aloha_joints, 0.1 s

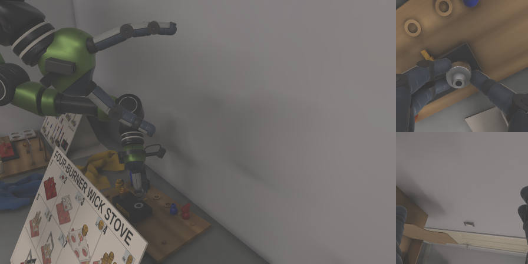R joints 5 13 128 0 -104 0, 651 -272 471, 97 -8 -24, 24 -2 97, 126, tips 0 -75 146, 12 74 147, -12 74 147. L joints -12 24 60 41 -76 91, 607 40 85, 6 -3 -100, -4 -100 2, 19, tips 0 16 144, 12 -20 146, -12 -19 146. Torso joints 826. Base. Camera 632 -698 562, 17 91 -37, 98 -19 0
[-0.201, 0.417, 1.050, 0.724, -1.335, 1.580, 0.15, 0.000, 0.016, 0.144, 0.012, -0.020, 0.146, -0.012, -0.019, 0.146, 0.089, 0.233, 2.225, -0.001, -1.822, -0.005, 1.00, 0.000, -0.075, 0.146, 0.012, 0.074, 0.147, -0.012, 0.074, 0.147, 0.826, 0.000, 0.000, 0.000]

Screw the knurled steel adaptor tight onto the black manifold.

[-0.233, 0.333, 1.162, 0.634, -1.071, 2.063, 0.04, 0.000, 0.006, 0.141, 0.012, -0.010, 0.143, -0.012, -0.010, 0.143, 0.089, 0.233, 2.224, -0.002, -1.822, -0.005, 1.00, 0.000, -0.075, 0.146, 0.012, 0.074, 0.147, -0.012, 0.074, 0.147, 0.826, 0.000, 0.000, 0.000]
